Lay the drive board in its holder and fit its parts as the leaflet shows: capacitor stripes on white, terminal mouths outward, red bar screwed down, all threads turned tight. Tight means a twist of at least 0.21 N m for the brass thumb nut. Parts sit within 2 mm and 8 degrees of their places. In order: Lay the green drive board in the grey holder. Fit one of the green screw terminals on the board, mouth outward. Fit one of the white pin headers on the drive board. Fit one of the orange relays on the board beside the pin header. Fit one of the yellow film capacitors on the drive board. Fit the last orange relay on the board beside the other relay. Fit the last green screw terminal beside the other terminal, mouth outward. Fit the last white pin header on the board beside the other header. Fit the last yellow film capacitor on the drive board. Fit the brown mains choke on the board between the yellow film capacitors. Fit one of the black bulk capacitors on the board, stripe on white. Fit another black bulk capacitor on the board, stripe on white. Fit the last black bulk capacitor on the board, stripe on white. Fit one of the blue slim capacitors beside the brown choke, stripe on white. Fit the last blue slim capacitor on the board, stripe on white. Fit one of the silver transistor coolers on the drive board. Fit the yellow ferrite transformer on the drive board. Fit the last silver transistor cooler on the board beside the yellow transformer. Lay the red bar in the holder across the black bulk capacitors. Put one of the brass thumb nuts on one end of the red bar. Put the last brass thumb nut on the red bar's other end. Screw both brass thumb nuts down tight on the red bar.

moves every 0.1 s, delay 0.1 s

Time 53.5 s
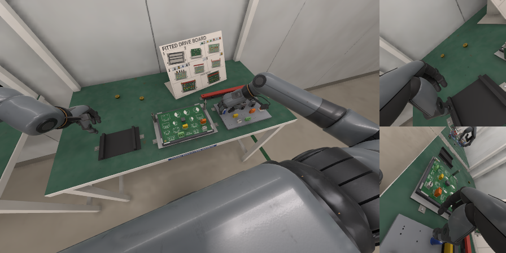C557 R554628357494598519400496492018t517523623i526569625m506544575r487541566e617571274 L405608319500600500529500404034t517479624i526428625m506428625r487460566e374536218 E479556

R549500514499500499500
R549500514
R548500514e498498509
R547501514499500499500e497497511
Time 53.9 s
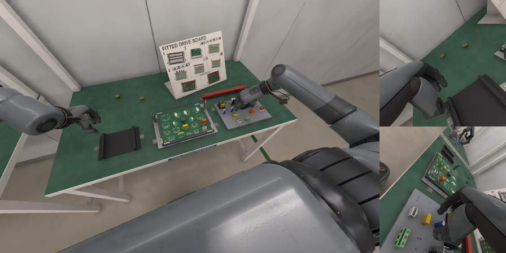C557 R575628363495598518400496491018t517523623i526569625m506544575r487541566e616571275 L404608319500600500529500404034t517479624i526428625m506428625r487460566e374536218 E479556

R544501514e496498513
R532506510
R518509505
R507507501
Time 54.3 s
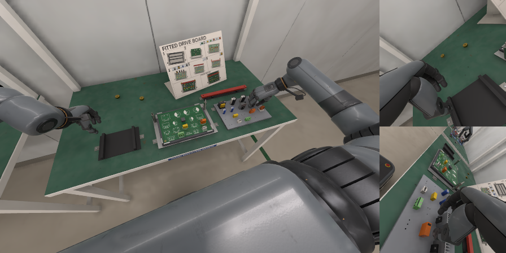C557 R591629368495598517400496491018t517523623i526569625m506544575r487541566e615571279 L404608319500600500529500404034t517479624i526428625m506428625r487460566e374536218 E479556

hold
R500500500
hold
R500501500500499500500
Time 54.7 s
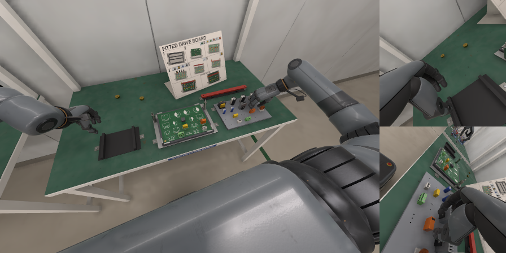C557 R593631368495598517400497491018t517523623i526569625m506544575r487541566e615572279 L405608319500600500529500404034t517479624i526428625m506428625r487460566e374536218 E479556

R500508500
R500516500
R500518500
R500516501500500499500
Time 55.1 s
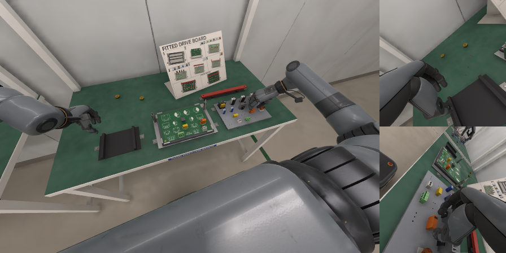C557 R593636368495598517401497491018t517523623i526569625m506544575r487541566e613574280 L405608319500600500529500404034t517479624i526428625m506428625r487460566e374536218 E479556

R500510500
hold
hold
Rt500503500i500495499
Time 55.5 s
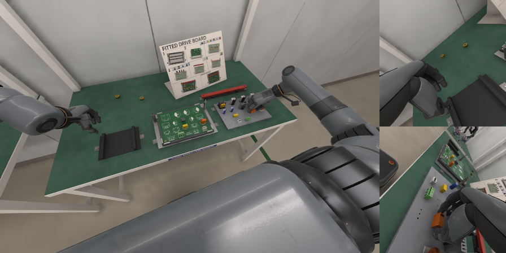C557 R593639368496599517400497491018t517523623i526569625m506544575r487541566e613576281 L405608319500600500529500404034t517479624i526428625m506428625r487460566e374536218 E479556

Rt500505500i499494499
hold
Rt501504499i500495499
Rt502517495i499483494m500500498r500500498
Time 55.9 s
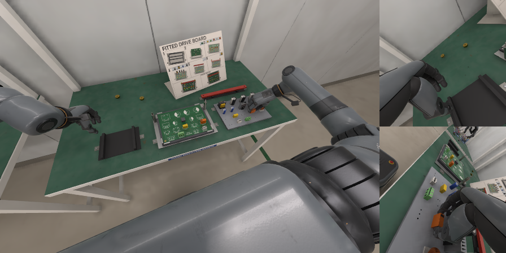C557 R593639368496599517400498491014t517525624i525567625m506544575r487541566e613576281 L405608319500600500529500404034t517479624i526428625m506428625r487460566e374536218 E479556

Rt503528490i498472488m500500497r500500497
Rt503531488i497469485m500500497
Rt505531488i498468485m500500497r500500497
Rt506530489m500500497r500500497
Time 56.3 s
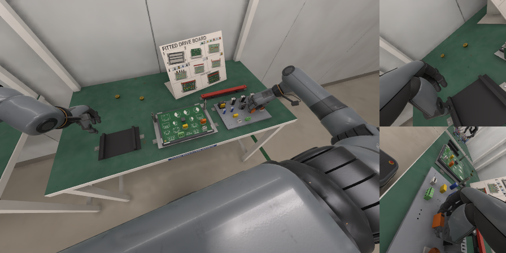C557 R593639368496599517400497491010t514528622i525565624m506544571r487541563e613576281 L405608319500600500529500404034t517479624i526428625m506428625r487460566e374536218 E479556

Rt507529489i497470486m500500497
Rt507527490i498471487m500500497r500500497
R500498501t507524492i498474489m500500497
R500488500t507523493i498475490m500500497r500501497
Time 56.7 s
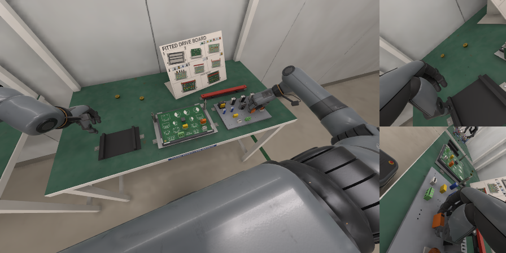C557 R593639368496599517400497491010t515528623i525565624m506544567r487541559e613575281 L405608319500600500529500404034t517479624i526428625m506428625r487460566e374536218 E479556

R497477499t506522493i498476491m500500497
R485472495t506522493i498477491r500501498
R471473491t505521493m500501498r500501499e509485490
R459483487500501501500t505520494i498478492r500501499e508489489
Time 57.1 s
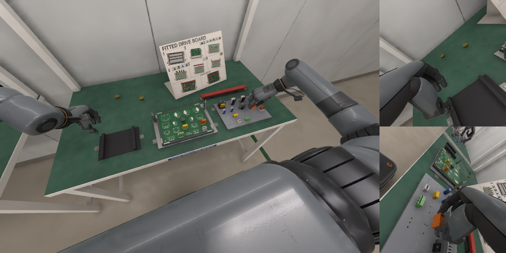C557 R586628366496598517400498491011t515528623i525565625m506544564r487542557e616570277 L404608319500600500529500404034t517479624i526428625m506428625r487460566e374536218 E479556

R452494485
R450499485t506521494i498477491
R449500485
R449500485
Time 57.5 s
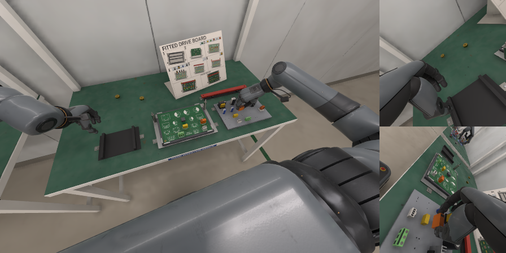C557 R564626360496598517400497492012t516527623i525565625m506545563r486543556e617569274 L404608319500600500529500404034t517479624i526428625m506428625r487460566e374536218 E479556

R449500485e499498504
R449499485501501501500
R449499485
R449500485
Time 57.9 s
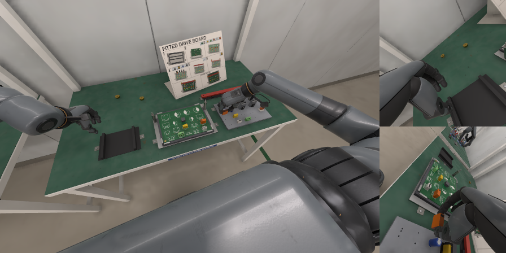C557 R542627354496598517400497492012t516527623i525565625m506545563r486543556e616569277 L405608319500600500529500404034t517479624i526428625m506428625r487460566e374536218 E479556

R449500485
R449500485
R450500485501500501500
R455504487
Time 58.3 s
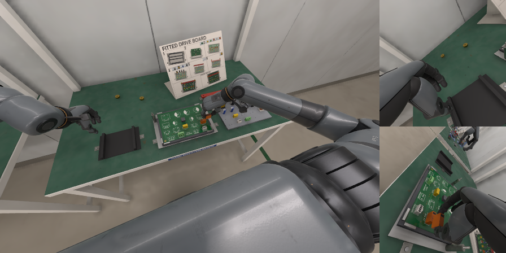C557 R519627347495598518400497493012t516527623i525565625m506545563r486543556e611574285 L405608319500600500530500404034t517479624i526428625m506428625r487460566e374536218 E479556

R464510490
R478515494
R491517497
R498511499
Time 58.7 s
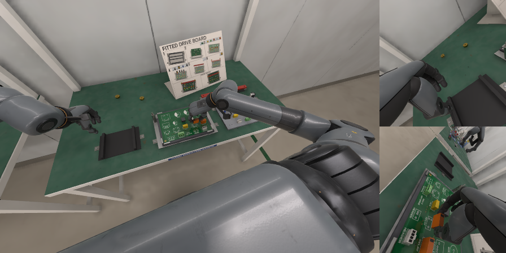C557 R508633344495598518400497493012t516527623i525565625m506545563r486543556e606581288 L405608319500600500529500404034t517479624i526428625m506428625r487460566e374536218 E479556

hold
R500500500
hold
hold
R499502500501500500500
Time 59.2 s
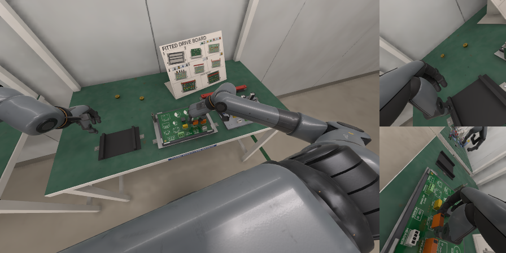C557 R508634344495598518400496493012t516527623i525565625m506545563r486543556e606581288 L405608319500600500529500404034t517479624i526428625m506428625r487460566e374536218 E479556

R499503500
R499503501
R499503501
R499503501
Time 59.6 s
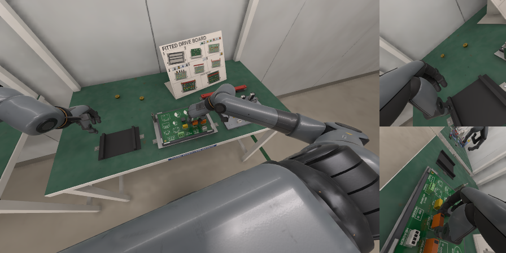C557 R508635344495598519400496492012t516527623i525565625m506545563r486543556e606582288 L405608319500600500529500404034t517479624i526428625m506428625r487460566e374536218 E479556

R499502501
R500502500
R500503500
hold
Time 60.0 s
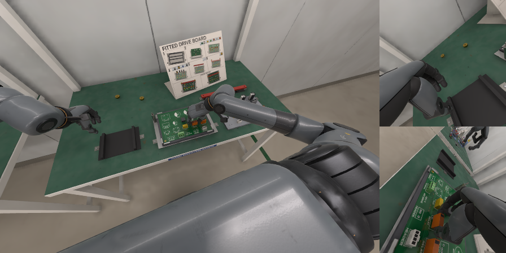C557 R507636344495598519400496492012t516527623i525565625m506545563r486543556e605583288 L405608319500600500529500404034t517479624i526428625m506428625r487460566e374536218 E479556

R500500500
Rt506522493
hold
hold
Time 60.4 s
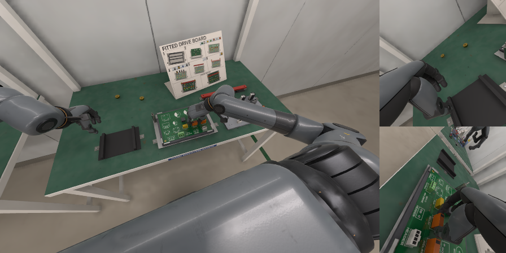C557 R507636345495598519400496492012t517527623i525565625m506545563r486543556e605583288 L405608319500600500529500404034t517479624i526428625m506428625r487460566e374536218 E479556

R500501500t505524493i498477491
R500502500t504518495i499482494
Rt501506499i499494499
Rt500499500i500501500
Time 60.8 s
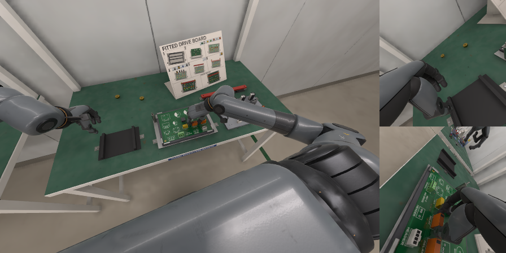C557 R507637345495598519400496492013t517526623i525566625m506545563r486543556e605583288 L405608319500600500529500404034t517479624i526428625m506428625r487460566e374536218 E479556

Rt500499500
Rt500498500i500501500
Rt500498500i500502500
Rt500498500
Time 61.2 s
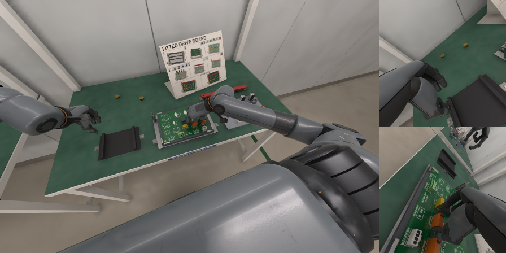C557 R507637345495598519400496492016t517524623i525568625m506545563r486543556e605583288 L405608319500600500529500404034t517479624i526428625m506428625r487460566e374536218 E479556

hold
R501498500t500498500
R502489500t501498500
R507480500
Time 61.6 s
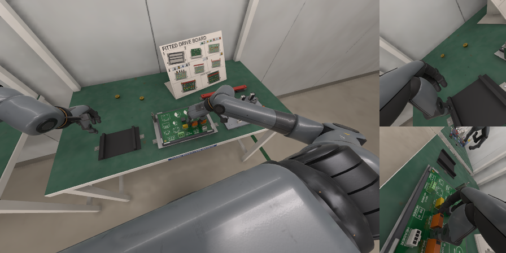C557 R508635344495598519400496492018t517522623i526569625m506545563r486543556e606582288 L405608319500600500529500404034t517479624i526428625m506428625r487460566e374536218 E479556

R525483503m500500502r500499502
R543491506t499500500i500501500m500499505r500499505
R552497507t499500500m500500506r500499505
R554500507499499499500i500501500m500500506r500499505
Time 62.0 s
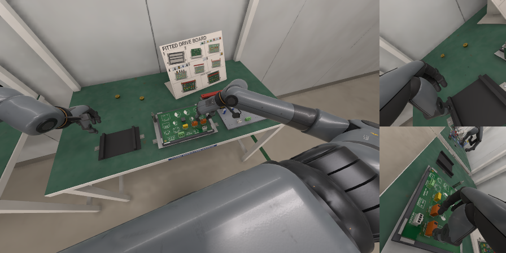C557 R524630347495598519400496492019t517522623i526570625m506544568r487542561e614571282 L405608319500600500529500404034t517479624i526428625m506428625r487460566e374536218 E479556

R554501507m500500506r500499505
R554501508m500499505r500499504
R555501508499500500500r500500503
R555500508
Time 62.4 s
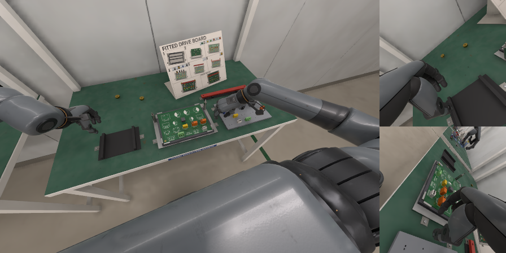C557 R548630350495598519400496491019t517521623i526570625m506543574r487540566e619566272 L405608319500600500529500404034t517479624i526428625m506428625r487460566e374536218 E479556

R555501508499499499500r500500501
R555501507
R554501507498500499500
R551502507e500501499
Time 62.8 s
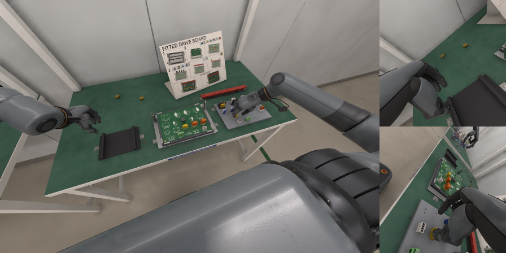C557 R572630353495598517400497491019t517521623i526570625m506543574r487540567e620567266 L405608319500600500529500404034t517479624i526428625m506428625r487460566e374536218 E479556

R537506505e500500500
R522510503
R510508501
hold
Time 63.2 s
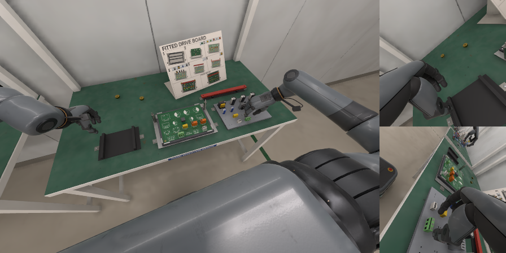C557 R583632354495598517400497491019t517521623i526570625m506543574r487540567e620568267 L404608319500600500529500404034t517479624i526428625m506428625r487460566e374536218 E479556

hold
R500500500
R500502500
R500508500500499500500
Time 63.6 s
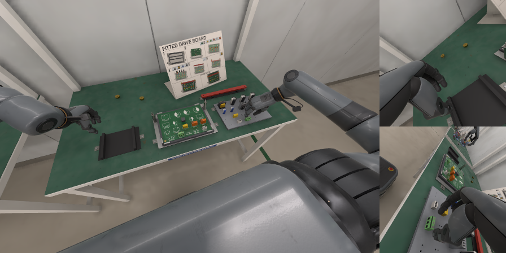C557 R583633354496599517400497491019t517521623i526570625m506543574r487540567e620568267 L404608319500600500529500404034t517479624i526428625m506428625r487460566e374536218 E479556

R499515500
R499517500
R500515500
R500508500
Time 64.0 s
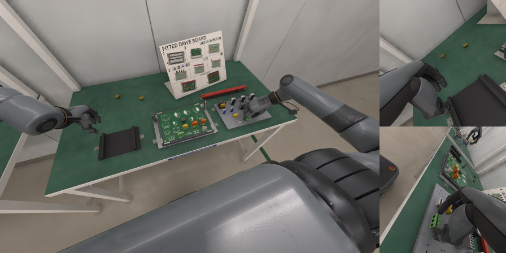C557 R583640354495599516401497490019t517521623i526570625m506543574r487540567e618571268 L405608319500600500529500404034t517479624i526428625m506428625r487460566e374536218 E479556

R500502500
hold
Rt500503500i500497500
Rt500505500i499494500
hold
Rt500504500i500499500
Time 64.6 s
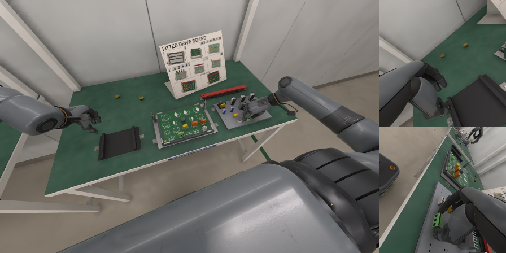C557 R583640354495599517401497490015t517524623i525568625m506543574r487540567e618571268 L405608319500600500529500404034t517479624i526428625m506428625r487460566e374536218 E479556

Rt501510498i499488496m500500499r500500499
Rt502522493i498476491m500500497r500500497
Rt504528490i498471487
Ri498472488m500500497r500500497
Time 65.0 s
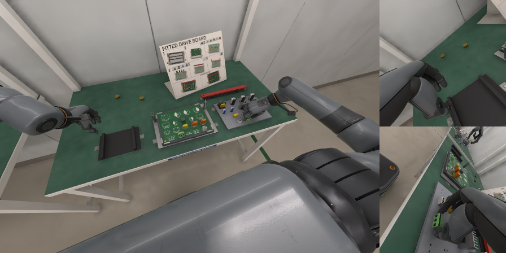C557 R583640354495599517401497490011t515527623i525566625m506543573r487540565e618571268 L405608319500600500529500404034t517479624i526428625m506428625r487460566e374536218 E479556

Rt505526491m500500497r500500497
Rt506525492i498473489m500500497r500500497
Rt506523493i498474490m500500497r500500497
R500498500t506521493i498477491m500500497r500500497
